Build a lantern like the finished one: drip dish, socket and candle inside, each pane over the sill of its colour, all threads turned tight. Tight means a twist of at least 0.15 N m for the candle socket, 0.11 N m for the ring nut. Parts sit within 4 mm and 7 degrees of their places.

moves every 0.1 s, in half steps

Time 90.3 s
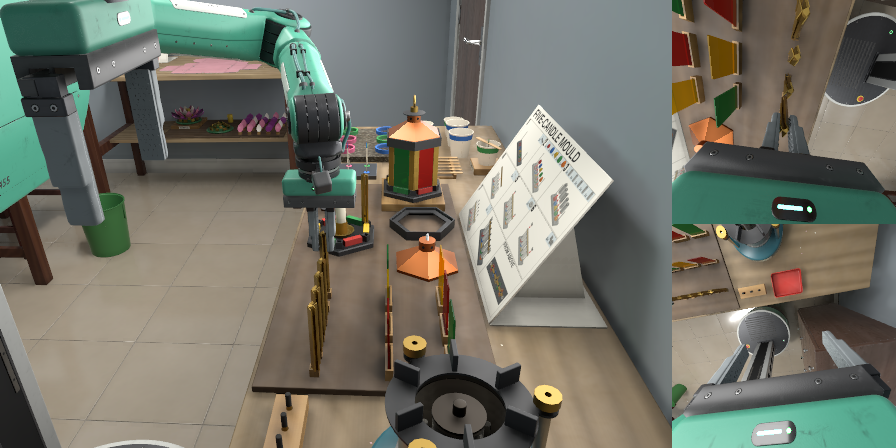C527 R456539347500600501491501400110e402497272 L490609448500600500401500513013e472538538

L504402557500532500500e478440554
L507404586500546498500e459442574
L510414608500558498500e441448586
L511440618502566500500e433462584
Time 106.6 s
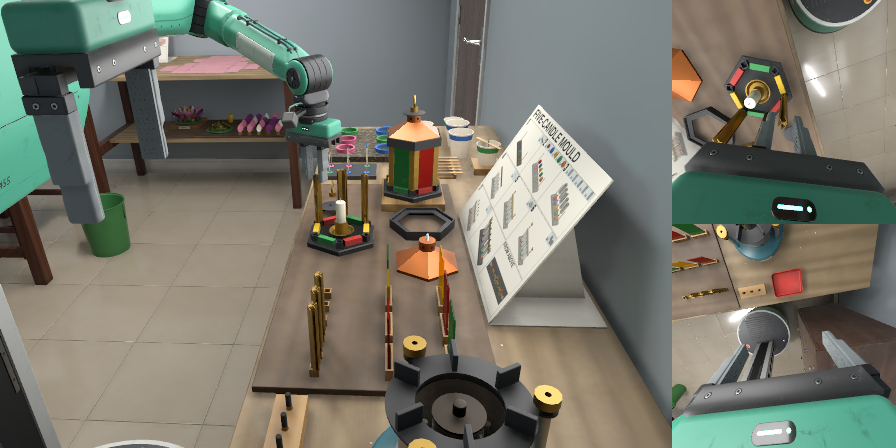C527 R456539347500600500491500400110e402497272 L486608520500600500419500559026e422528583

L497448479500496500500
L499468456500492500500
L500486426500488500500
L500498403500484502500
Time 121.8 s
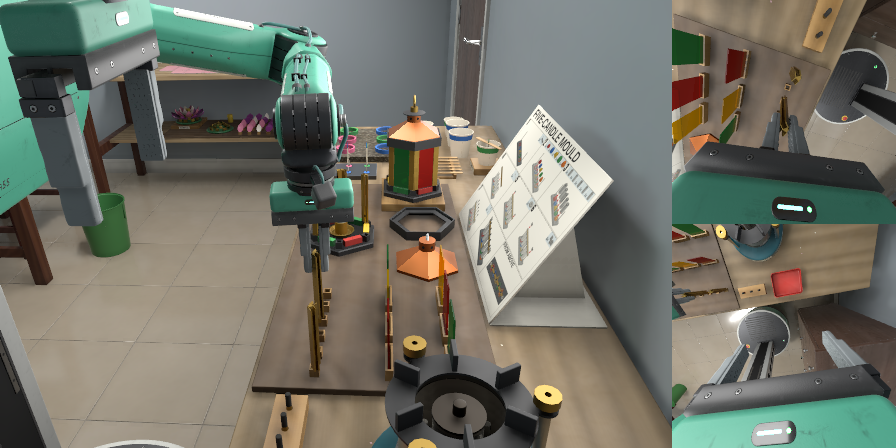C527 R456539347500600501491501400110e402497272 L489604423500600500400500492013e480545516

L525484591500422500500
L524496601500414502500
L525500603500410502500
L525498603500410500500
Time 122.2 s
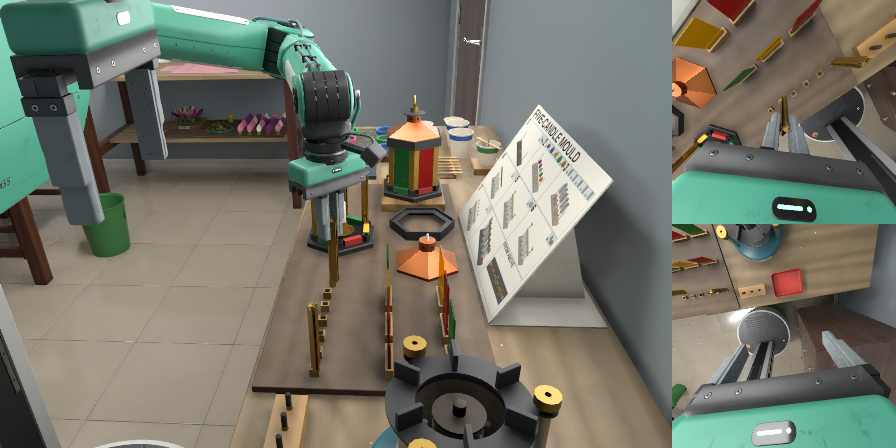C527 R456539347500600501491501400110e402497272 L494602444500600500424500435013e473544534

L525498603500410500500e455496579
L525498603500410500500e452496577
L525498603500410500500e452494568
L525500603500410500500e451494564
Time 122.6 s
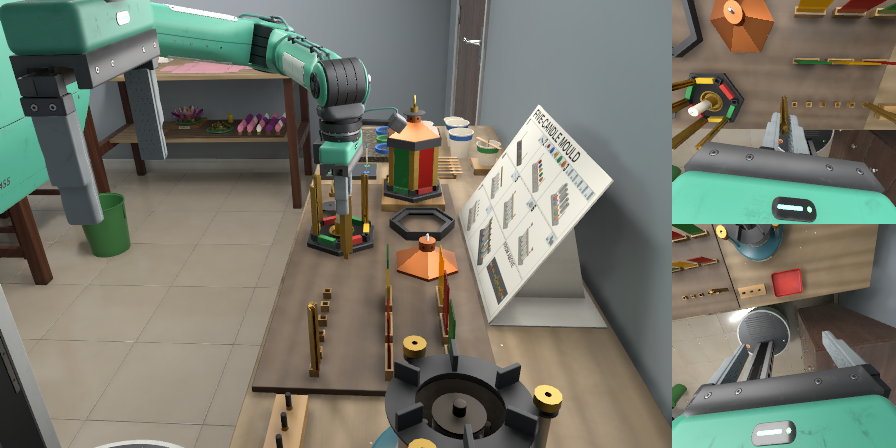C527 R456539347500600501491501400110e402497272 L500602466500600500482500402013e463543551

L526498601500410500500e450494560
L526498601500412500500e452494552
L526500601500412500500e453492548
L524508595498418500500e457494541
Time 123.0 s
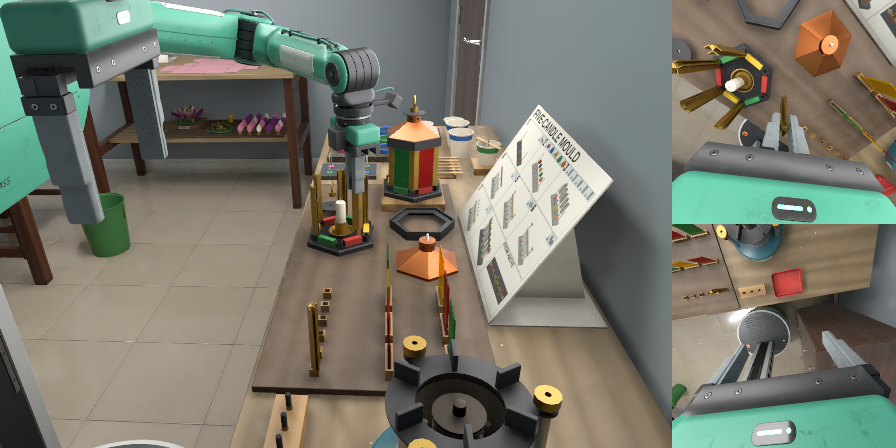C527 R456539347500600501491500400110e402497272 L506603488500600500547500412013e452542563

L520516583500426500500e463498532
L513524561500444500500
L509526537500466498500
L504520517500484498500
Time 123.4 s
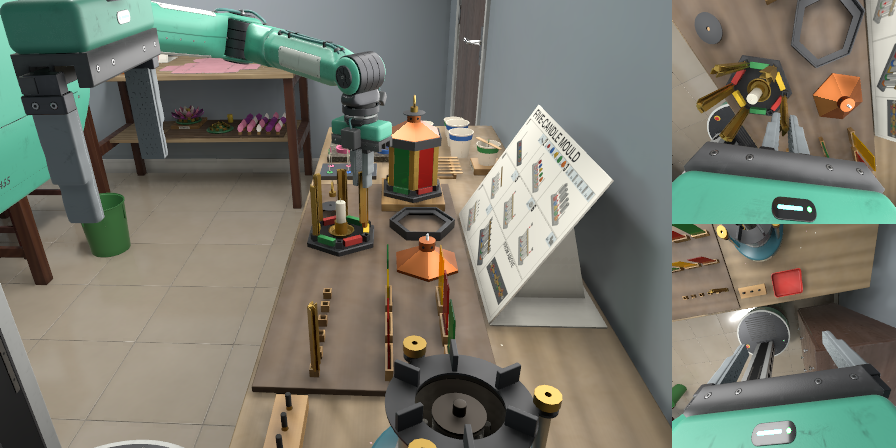C527 R456539347500600500491500400110e402497272 L510608502500600500580500440013e445542568

L500510506500494500500
hold
hold
hold
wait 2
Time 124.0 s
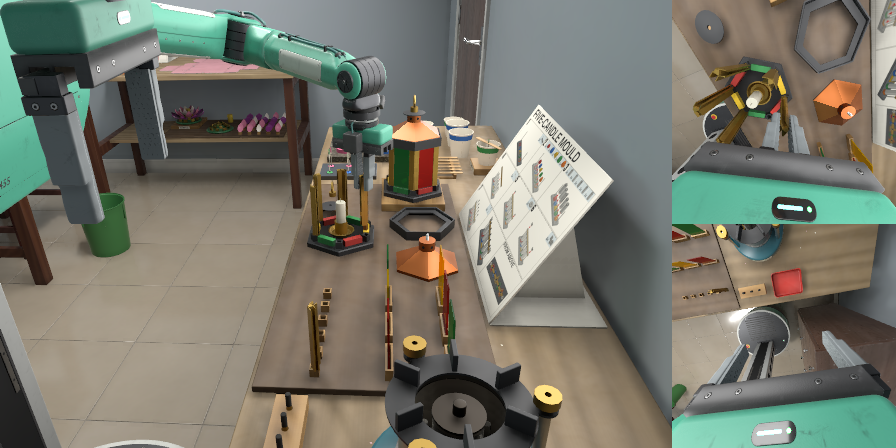C527 R456539347500600500491500400110e402497272 L510609503500600500581500442013e445543568

L497498495
hold
hold
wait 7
L498502500
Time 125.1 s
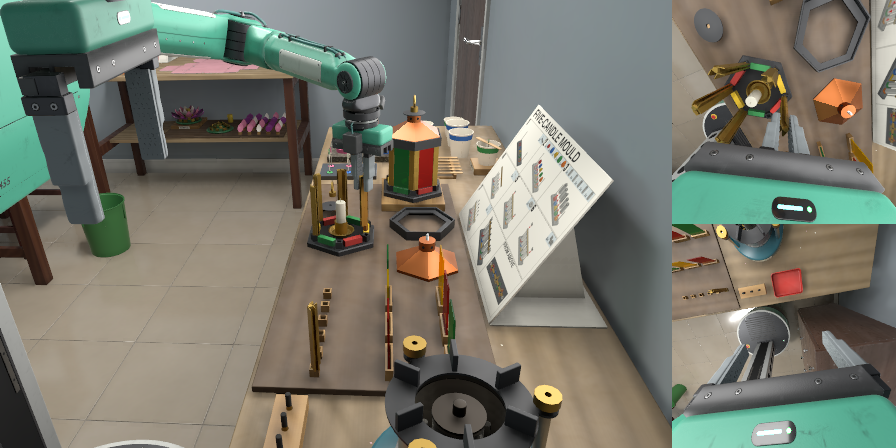C527 R456539347500600500491500400110e402497272 L510609502500600500581500442013e445543568

L496506499
L496508499
L498508500
L498508500
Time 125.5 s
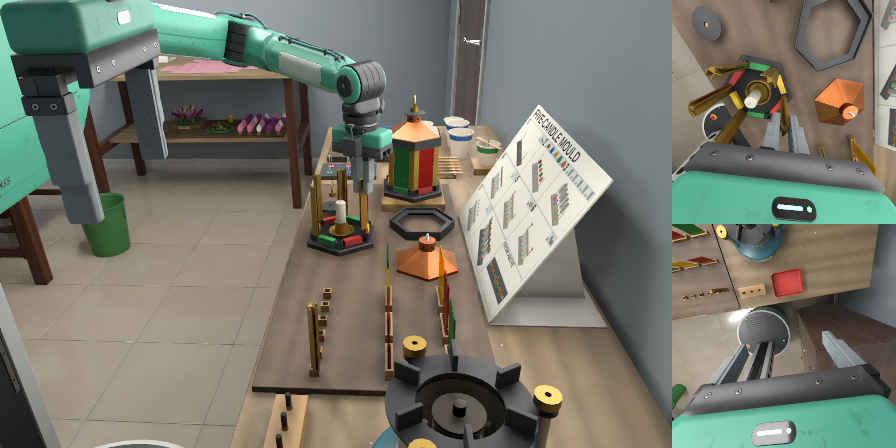C527 R456539347500600500491500400110e402497272 L510611502500600500581500442013e445544568

L498508500
L500508500
L498508500
L498508500
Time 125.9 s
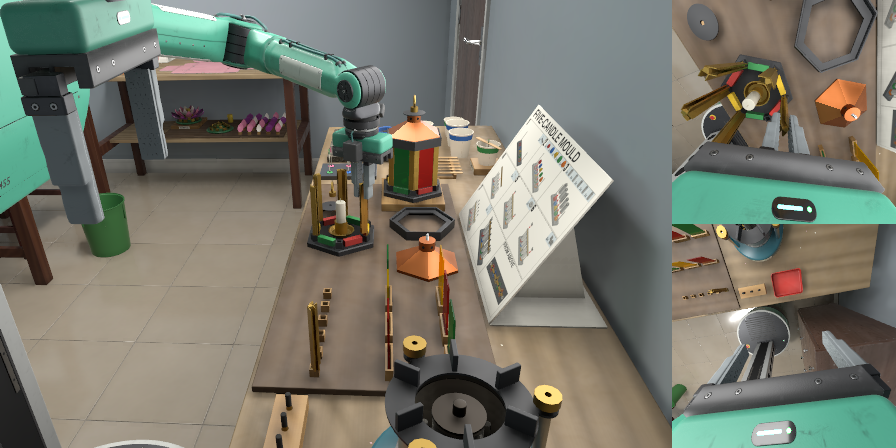C527 R456539347500600500491500400110e402497272 L510613502500600500581500442013e445544568

L498508501
L498504501
L498502500
hold
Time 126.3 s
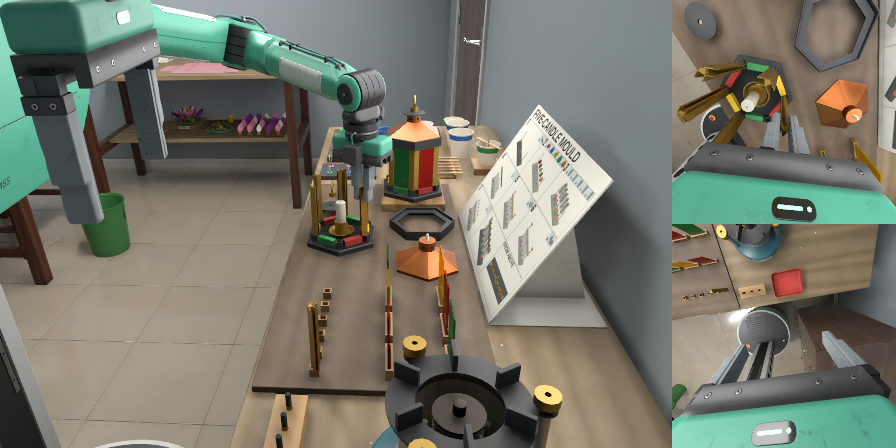C527 R456539347500600500491500400110e402497272 L510615502500600500581500442013e445545567

hold
hold
L498498500
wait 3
L498498501500500500513
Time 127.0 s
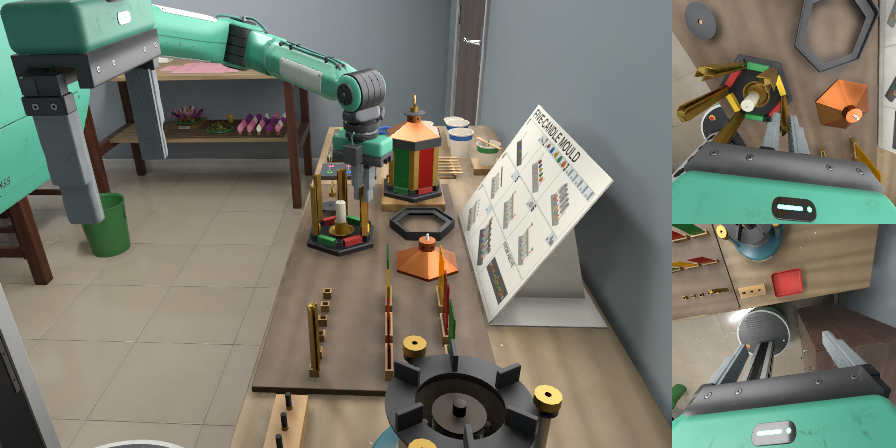C527 R456539347500600500491500400110e402497272 L510615502500600500581500442013e445545567

hold
hold
hold
L498496500
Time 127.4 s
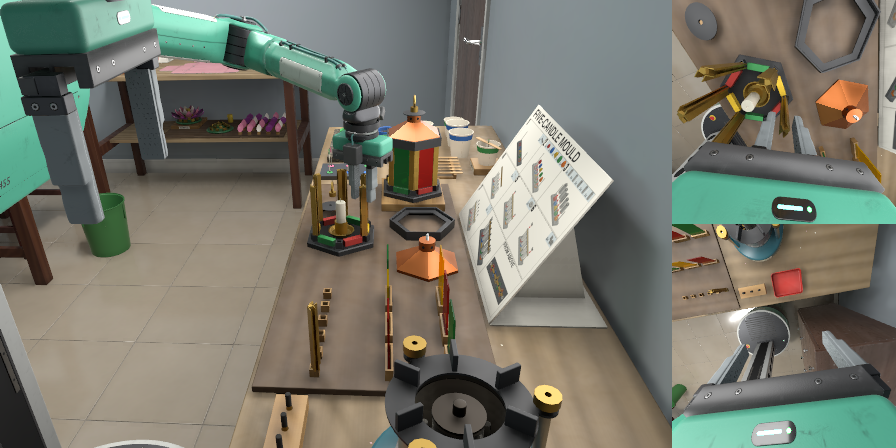C527 R456539347500600500491500400110e402497272 L510615502500600500581500442026e445545567

L498490500
L498474500
L498450500
L495438495500506500504
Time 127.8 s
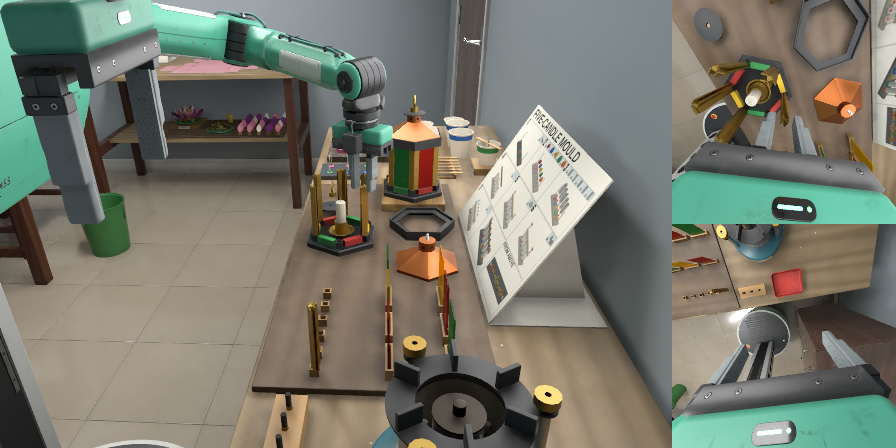C527 R456539347500600500491500400110e402497272 L510607502500600500581500441026e445543568

L490446481500516500500
L487464460500532500500
L481484429500556498500
L475496403500576498500e548506456
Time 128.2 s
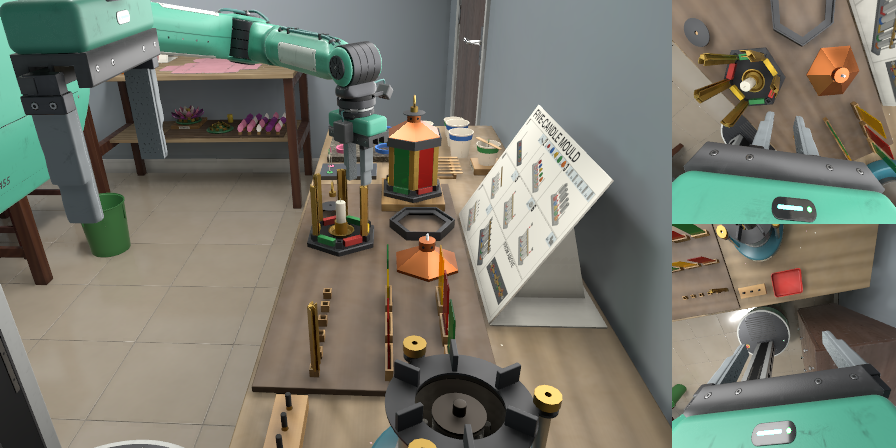C527 R456539347500600500491500400110e402497272 L507601490501600500558499419030e449542565

L472498390502586500500
L470496383502592500500
L466498380500594500500
L468498383500594500500e561506423
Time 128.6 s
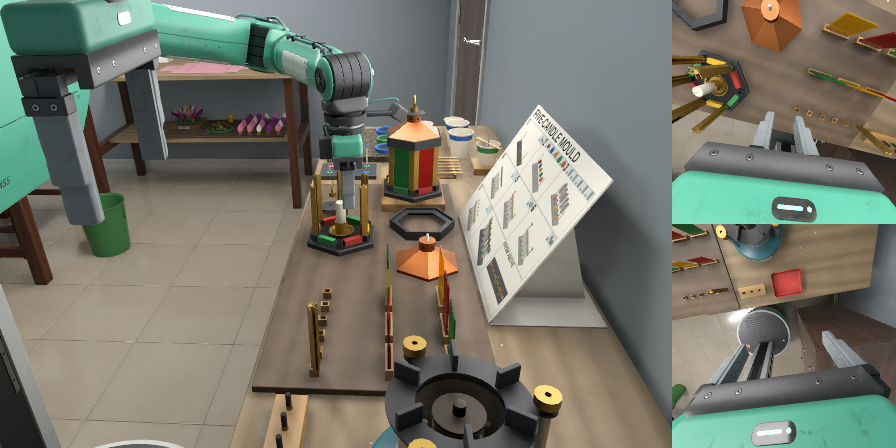C527 R456539347500600500491500400110e402497272 L501601465500600500493500400030e461544552

L468498383500594500500e560502416
L468498381500596500500e558502409
L469498385500594498500e551504406
L469498385500592498500e548498401
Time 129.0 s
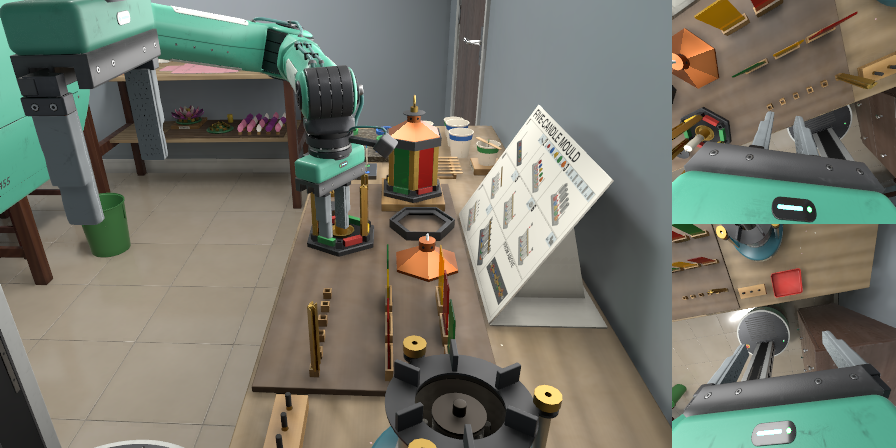C527 R456539347500600500491500400110e402497272 L494601439500600500429501430030e474545532

L467498384500592500500
L469502387500590500500
L470506391498588500500
L474514409498574500500
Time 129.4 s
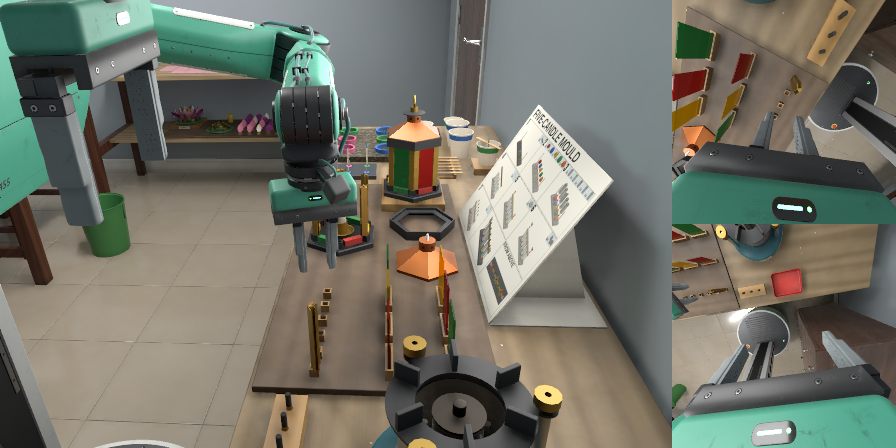C527 R456539347500600501491500400110e402497272 L488602414500600500401500489030e482544510

L481522437500552500500
L488524464500532500500
L495516486498516500500
L499508498
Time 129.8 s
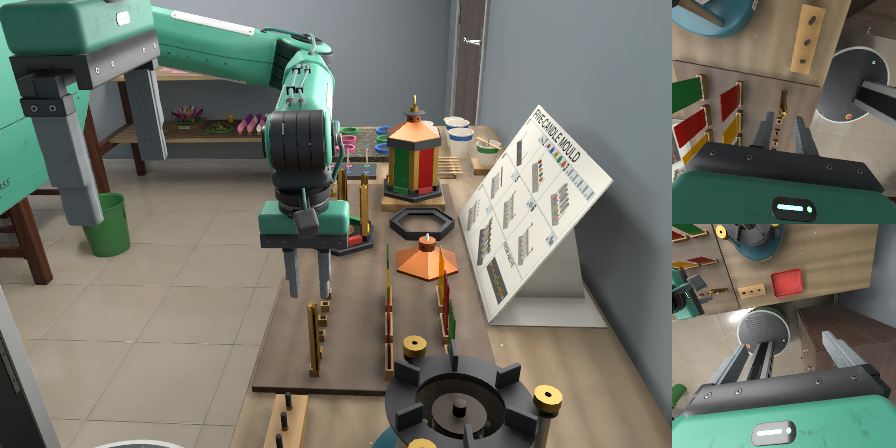C527 R456539347500600501491501400110e402497272 L486607407500600500401500510030e483546500

hold
hold
L498498501
hold
hold
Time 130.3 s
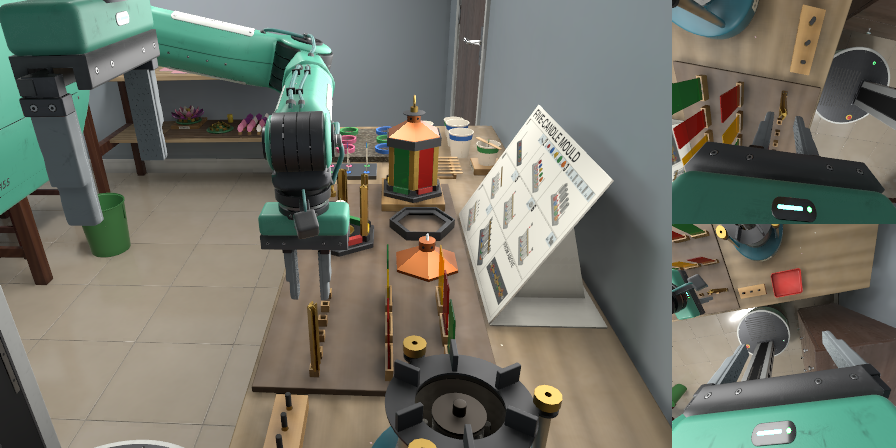C527 R456539347500600501491501400110e402497272 L486607407500600500400500510030e483546500

hold
L499498506
hold
hold
hold
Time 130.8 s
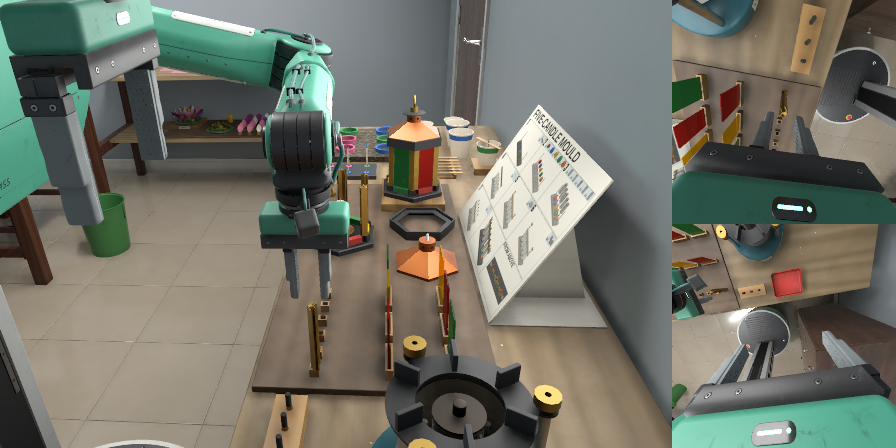C527 R456539347500600501491501400110e402497272 L486607407500600500400500510030e483546500

L498502501
L498508501
L500522502
L500534500
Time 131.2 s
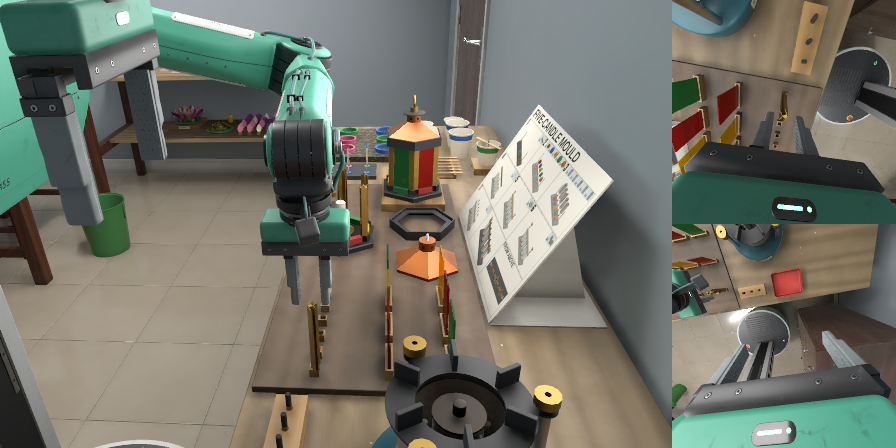C527 R456539347500600501491501400110e402497272 L486611407500600500400500510030e482548500

L498540500e496516493
L500538502
L499526504
L498512501500500500470
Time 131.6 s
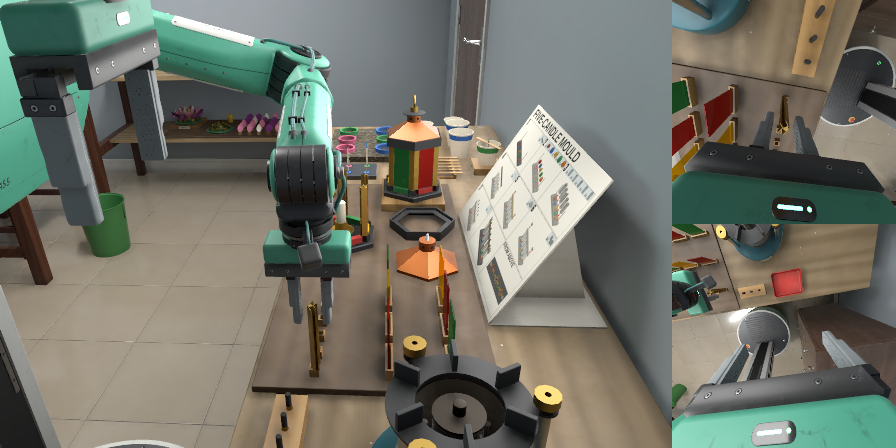C527 R456539347500600501491501400110e402497272 L486618407500600500400500510029e481551499

L498504501
hold
hold
L498498501
L498492501
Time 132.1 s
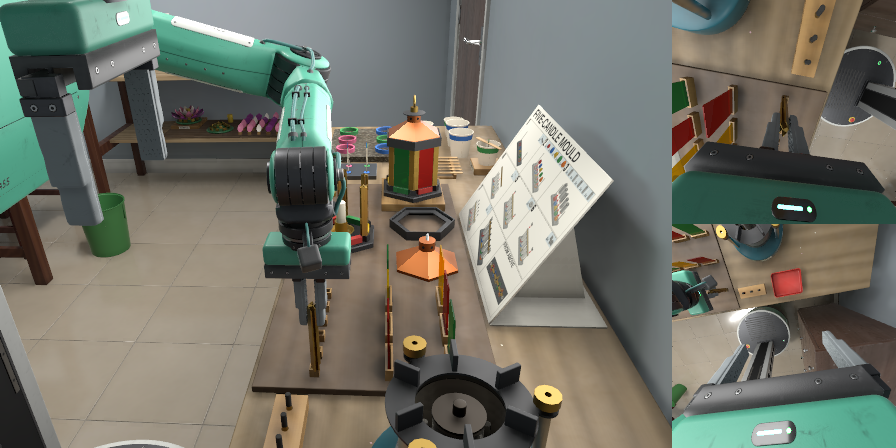C527 R456539347500600501491501400110e402497272 L486618407500600500400500510013e481551499

L497478503
L498454508500498500500
L500434515500494500500
L503434538500482500500
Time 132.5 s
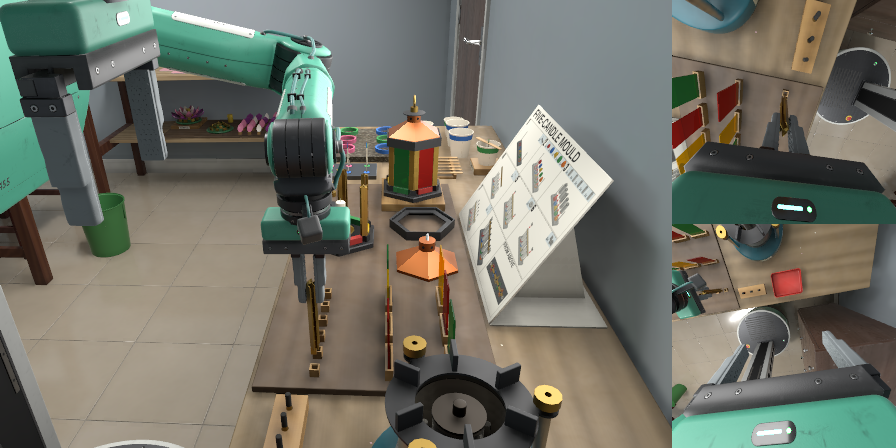C527 R456539347500600501491501400110e402497272 L487608409500600500400500506013e482547501

L505448563500470500500
L508470591498456500500e487484585
L511486610500446500500
L511496618500442500500
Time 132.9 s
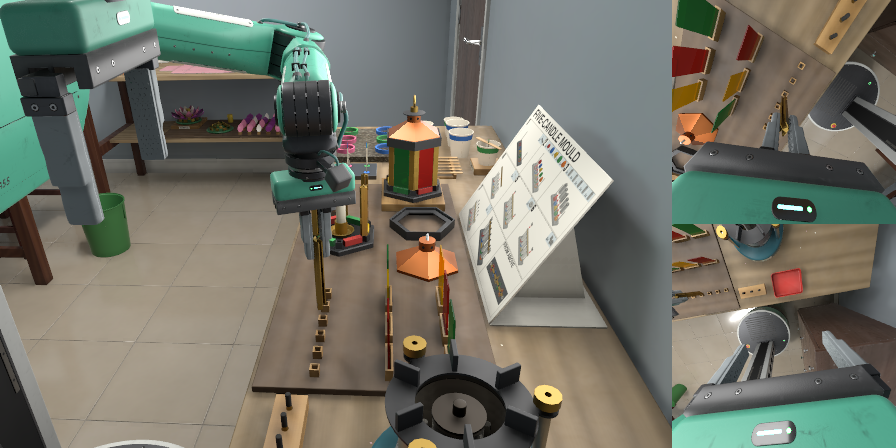C527 R456539347500600501491501400110e402497272 L489602429500600500404500471013e479544519

L513500621500440500500
L513500621500440500500
L512500623500438502500e445492602
L512498623500438502500e440488598
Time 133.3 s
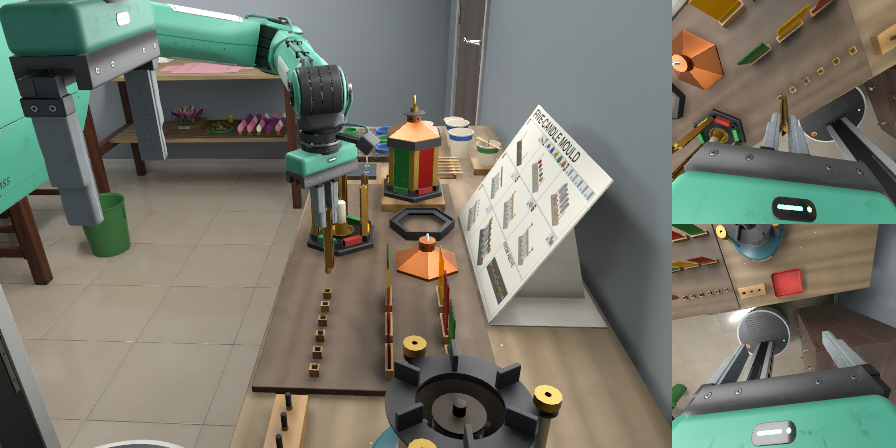C527 R456539347500600501491501400110e402497272 L492603455500600499427500431013e468544543

L513498621500440500500e439484588
L513498621500440500500
L511500618500440500500
L511506612500444500500
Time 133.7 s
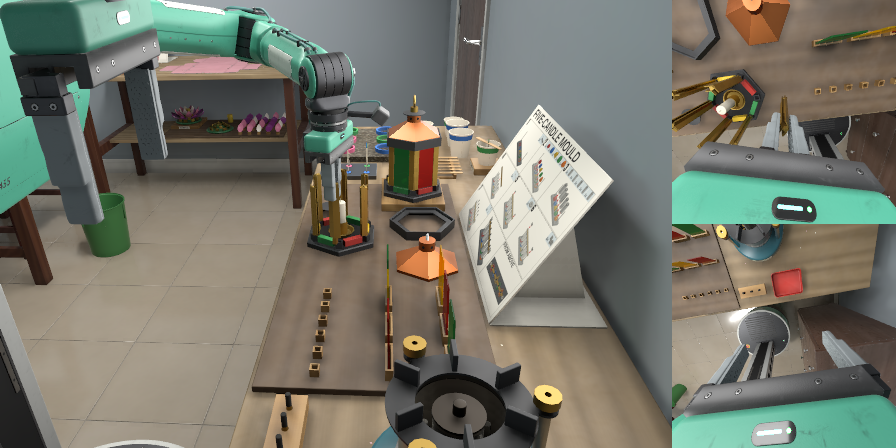C527 R456539347500600501491501400110e402497272 L495603482500600499465500406013e453540562

L510514599500450500500
L506524574500462500500
L505528547500476500500
L502522523502488500500
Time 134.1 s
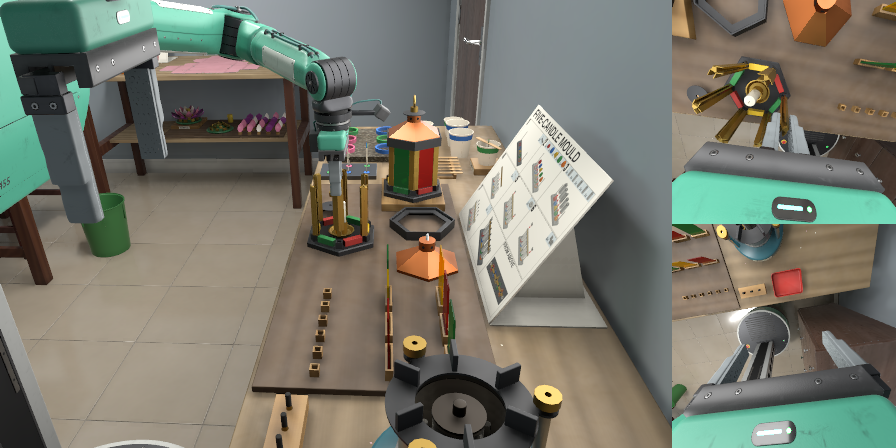C527 R456539347500600500491500400110e402497272 L497608496500600500490500401013e443540571

L500510508
hold
hold
L498498500
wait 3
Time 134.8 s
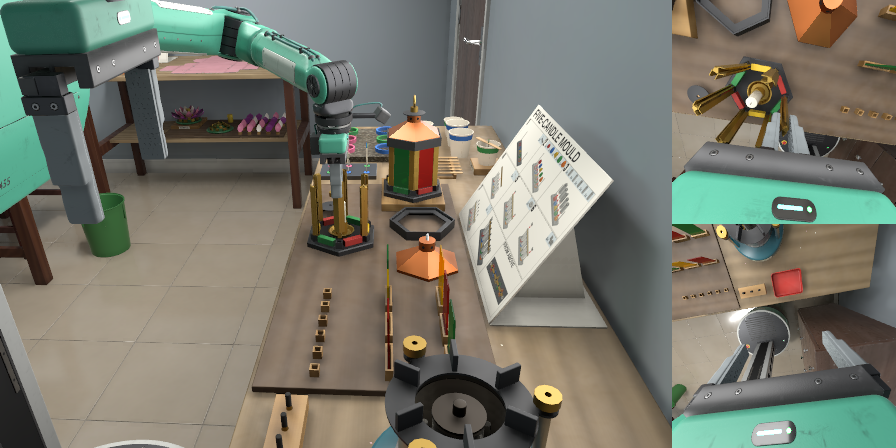C527 R456539347500600500491500400110e402497272 L497609496500600500490500401013e443540571

L499498498
hold
L499498498
hold
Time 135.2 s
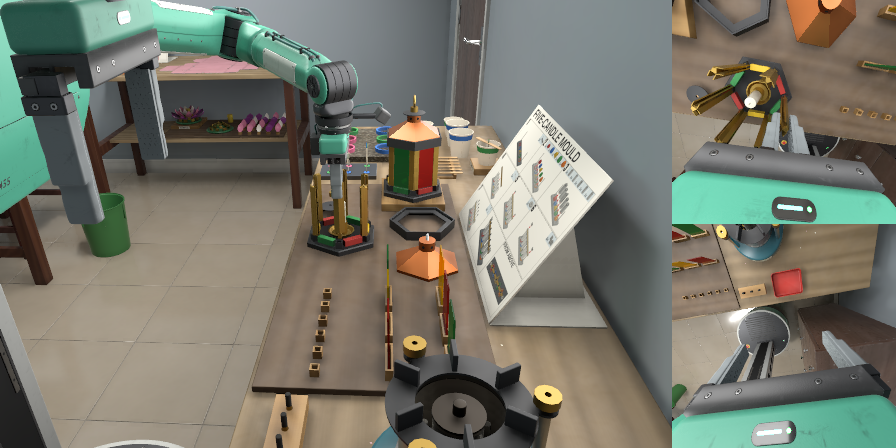C527 R456539347500600500491500400110e402497272 L497609496500600500490500401013e443541570

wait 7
L496500501
L493502502
L494504500
L496506501
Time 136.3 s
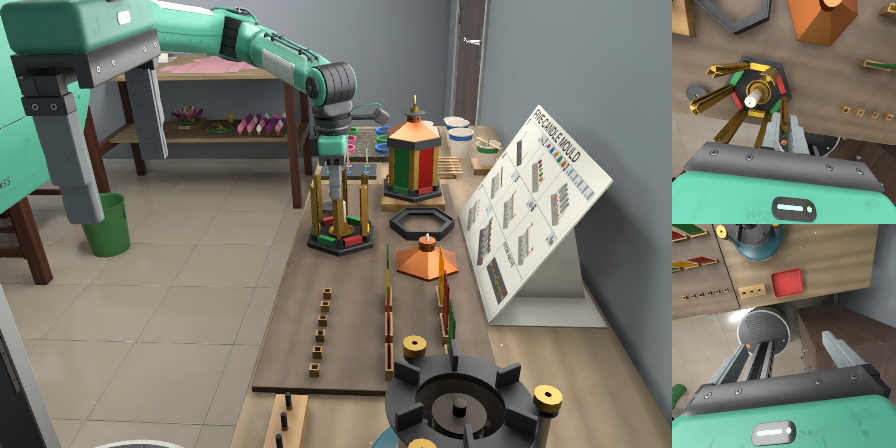C527 R456539347500600500491500400110e402497272 L496610496500600500490500401013e442541571

L498508500
L498510500
L498510500
L498508501
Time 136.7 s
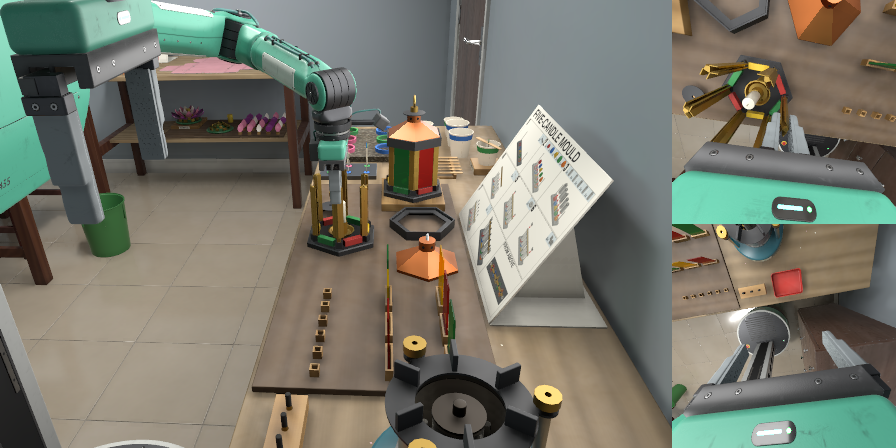C527 R456539347500600500491500400110e402497272 L496613496500600500490500401013e442542570

L498508501
L498508500
L498506500
L498504500
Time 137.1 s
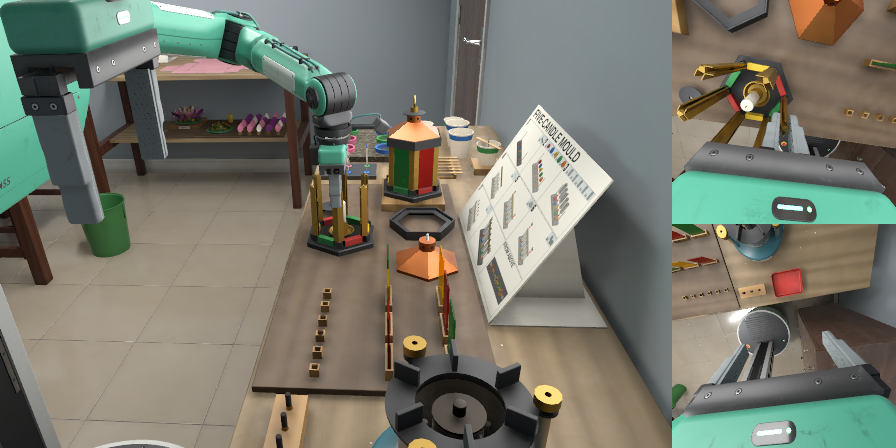C527 R456539347500600500491500400110e402497272 L496614496500600500490500401013e443542570

L498504501
hold
L498498500
hold
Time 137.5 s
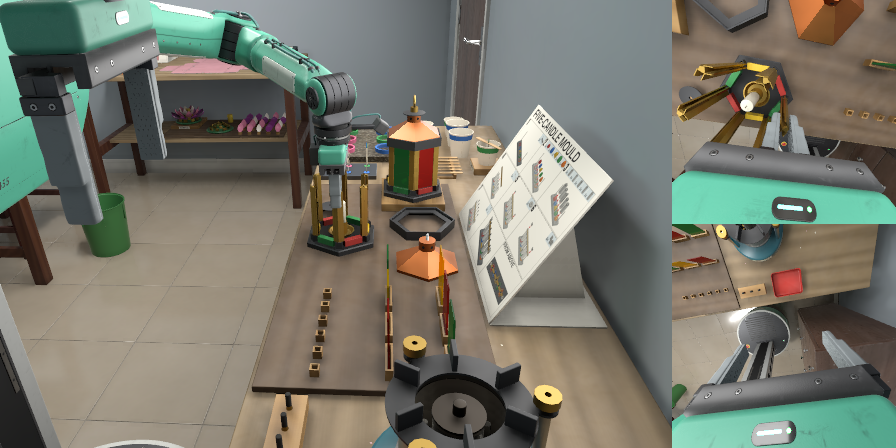C527 R456539347500600500491500400110e402497272 L496614496500600500490500401013e443543570

hold
L498498501
hold
hold
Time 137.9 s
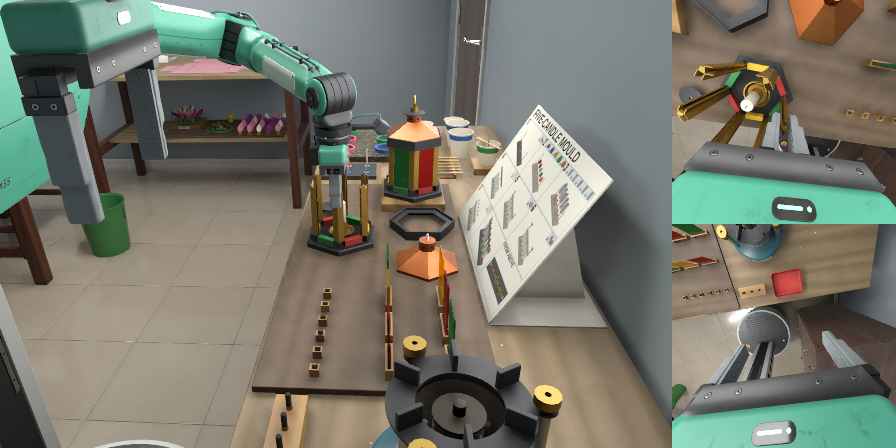C527 R456539347500600500491500400110e402497272 L496614496500600500490500401013e442543570

L498498500500500500513
hold
hold
hold
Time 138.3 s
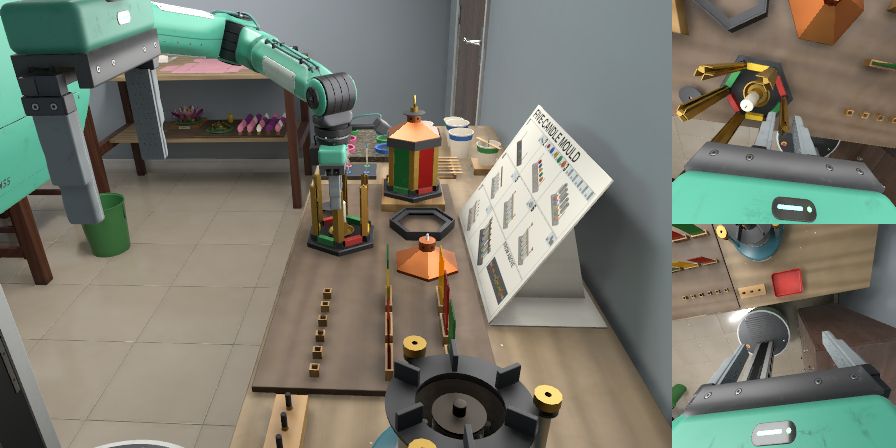C527 R456539347500600500491500400110e402497272 L496614496500600500490500401026e443543570

L498498501
L498490501
L498478501
L498456500
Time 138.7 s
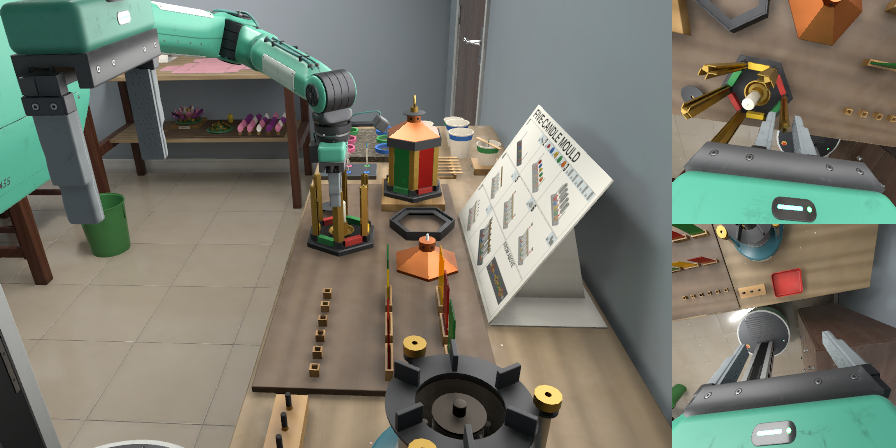C527 R456539347500600500491500400110e402497272 L496612496500600500490500401026e442542570

L499440496500502500500
L504446484500514500500
L512464470500530500500
L524480446500552500500
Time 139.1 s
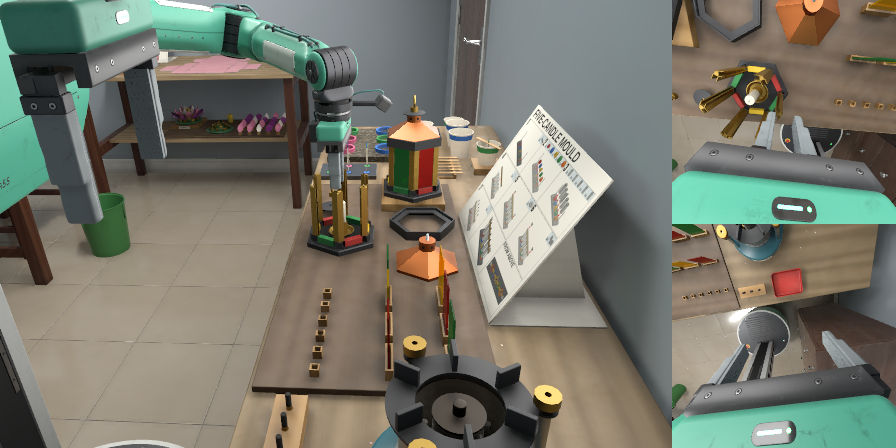C527 R456539347500600500491500400110e402497272 L498602493500600500479500402026e445539569

L532492423500572500500
L537498410500584498500e573508430
L540498405500592498500e575502422
L541498403500594498500e573500415
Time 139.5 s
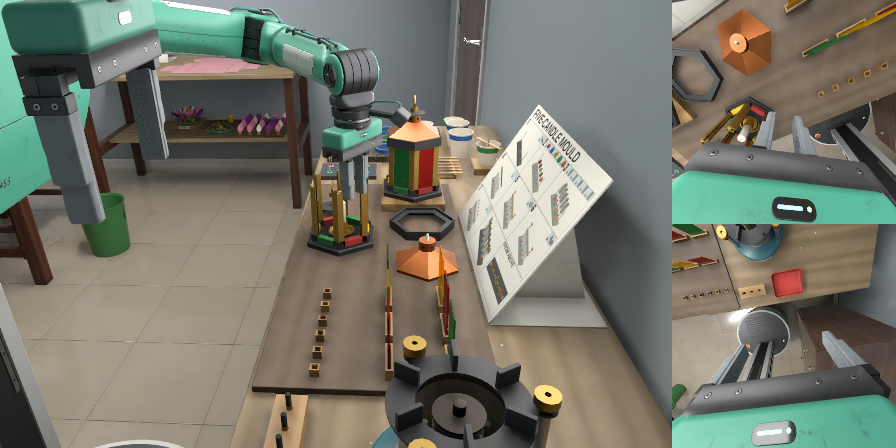C527 R456539347500600500491500400110e402497272 L506601474500600500427500432026e460541555

L539500405500592498500e565502415
L537508410500588498500e556504415
L535520420500580498500e547508419
L525534440500560500500
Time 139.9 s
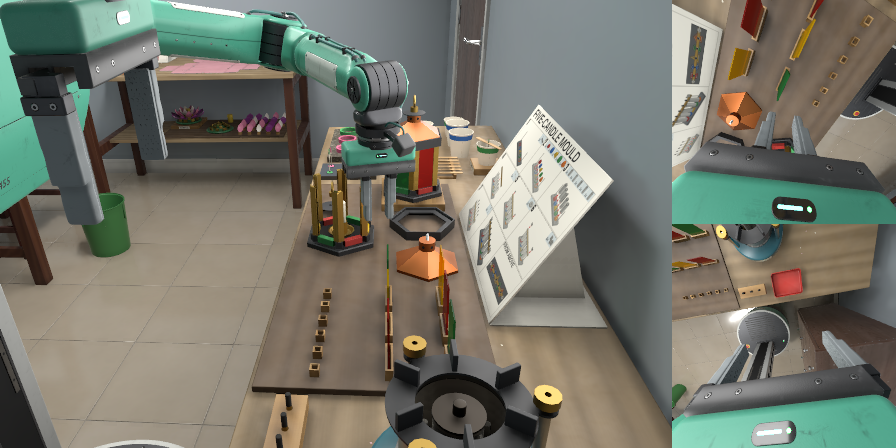C527 R456539347500600500491500400110e402497272 L515604454500600500400500491026e472541537

L516542463500538500500
L506534483499520498500
L501518496499506498500
hold
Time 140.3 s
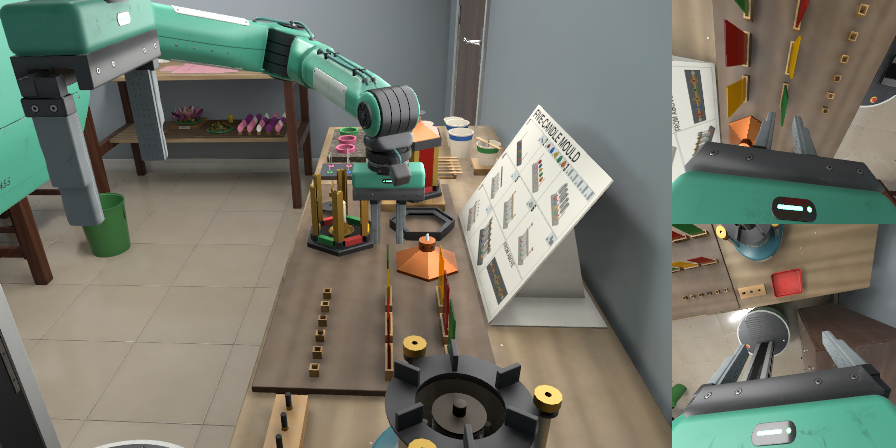C527 R456539347500600501491500400110e402497272 L517611449500600500400500510026e474545531

L498500501
hold
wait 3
L497498503
hold
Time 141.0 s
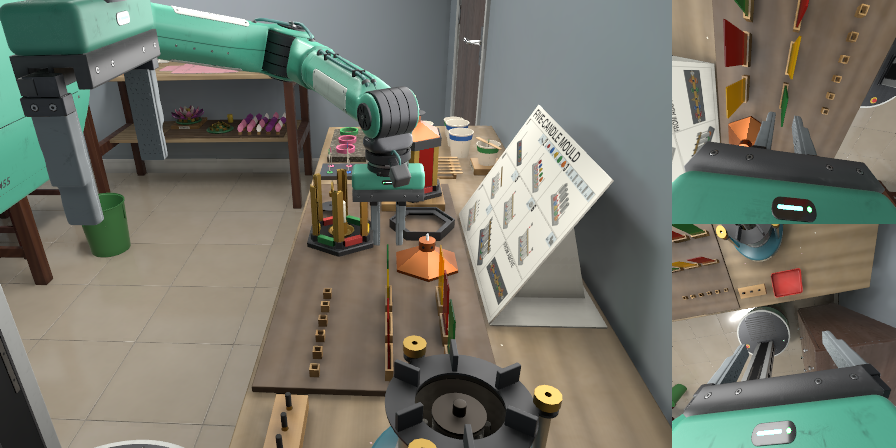C527 R456539347500600501491501400110e402497272 L517611449500600500400500510026e474545531

hold
hold
L498502501
L498508501
L498520501
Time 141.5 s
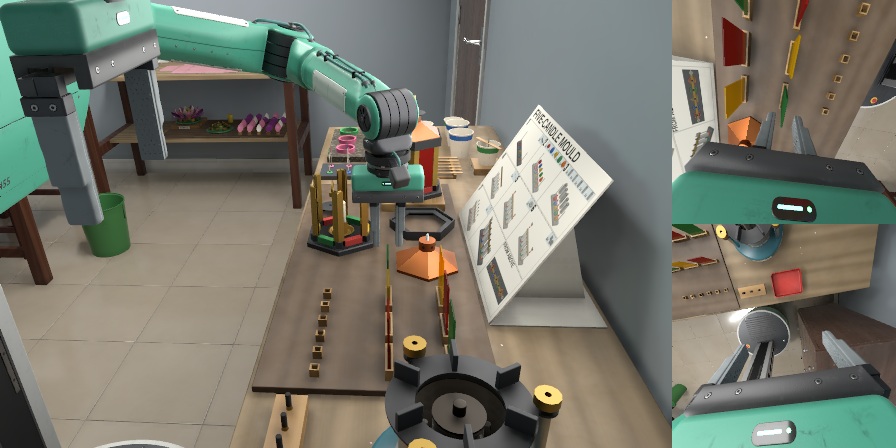C527 R456539347500600501491501400110e402497272 L517612449500600500400500509026e474545531

L498530500
L498534500
L498532501
L499524504
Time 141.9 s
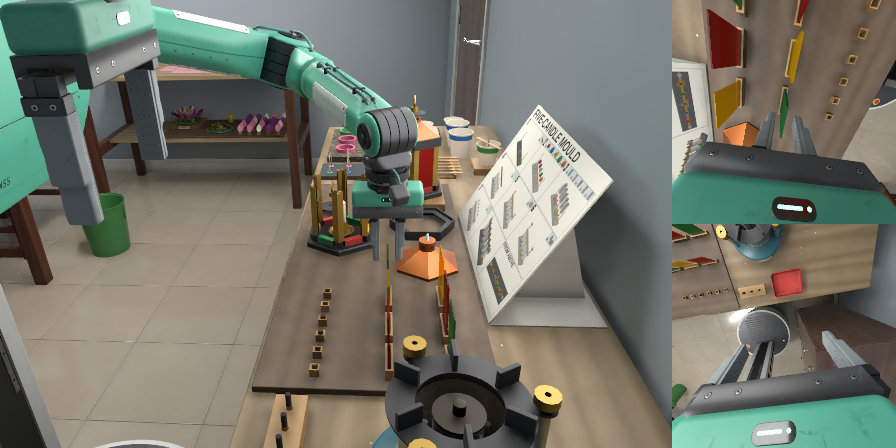C527 R456539347500600501491501400110e402497272 L517619449500600500400500509026e474549530

L500512502500500500474
hold
hold
hold
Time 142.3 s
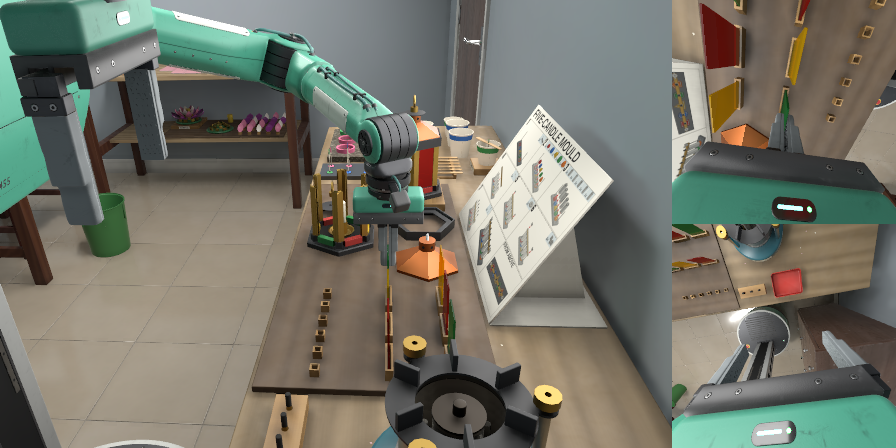C527 R456539347500600501491500400110e402497272 L517621449500600500400500510002e473550530

hold
L496492501
L495480503
L495454505
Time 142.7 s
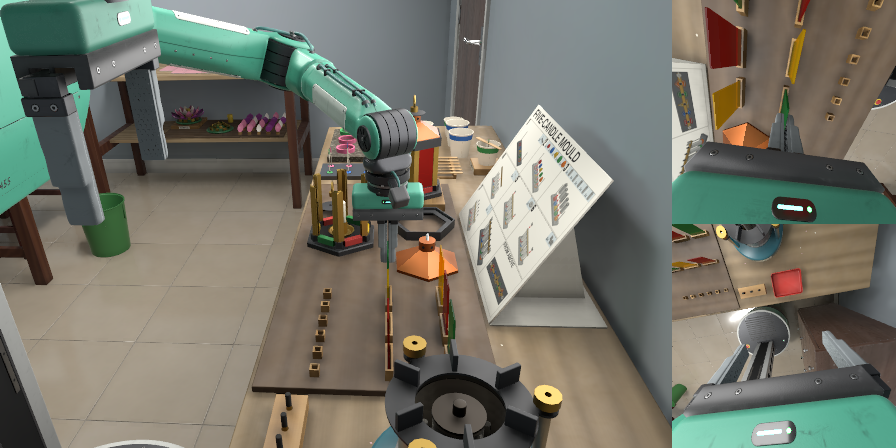C527 R456539347500600501491501400110e402497272 L517618449501600500400501510002e473549531

L494430509500498500500e506466510
L486412523500488502500e500456525
L477402542500476500500
L462400569500460500500
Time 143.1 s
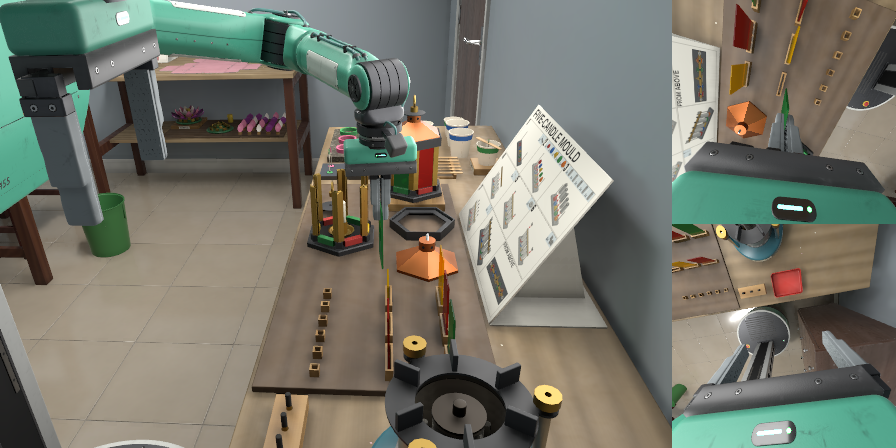C527 R456539347500600501491501400110e402497272 L514599455501600500400501497002e472540537

L453402589500448502500
L447414602500442502500
L444428608500438502500e434466589
L442454609500438502500e425472586
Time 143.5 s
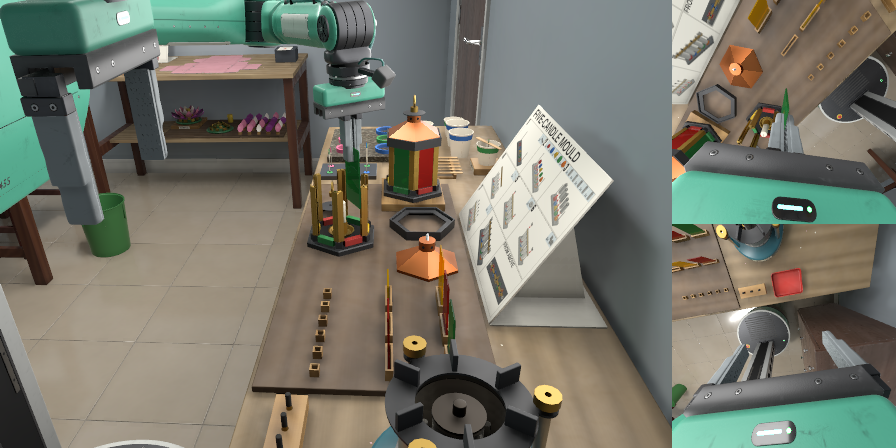C527 R456539347500600501491501400110e402497272 L502582477501600500411500454002e460532557

L443480605500438502500e418480580
L448498598500442502500
L456508586500450502500
L468514560502464500500
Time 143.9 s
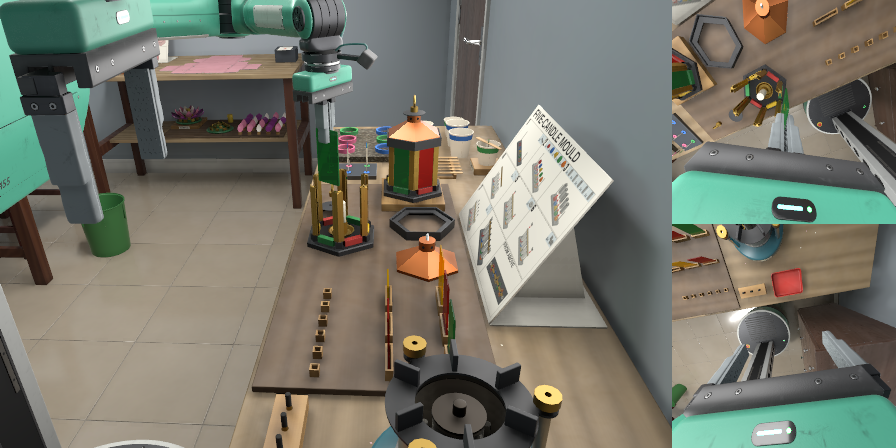C527 R456539347500600500491500400110e402497272 L492582497500600499436500423002e442529573

L481514534502480500500
L490510516500490500500
L495506505
hold
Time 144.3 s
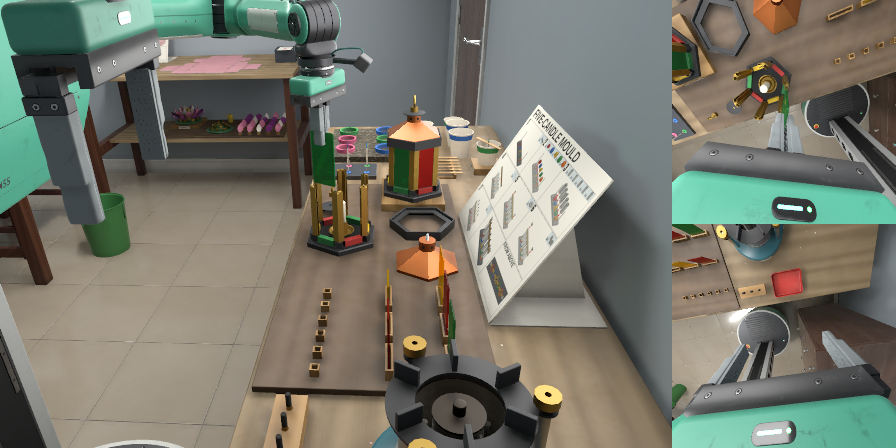C527 R456539347500600500491500400110e402497272 L491584500500600500442500419002e437529576

hold
hold
hold
hold
L499498498
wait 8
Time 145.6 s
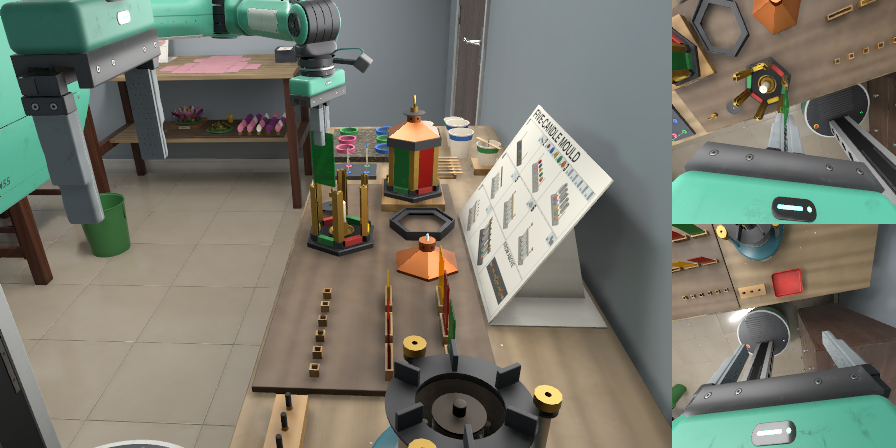C527 R456539347500600500491500400110e402497272 L491584500500600500442500419002e437529576

L498502500
L496506499
L496516501
L496528501
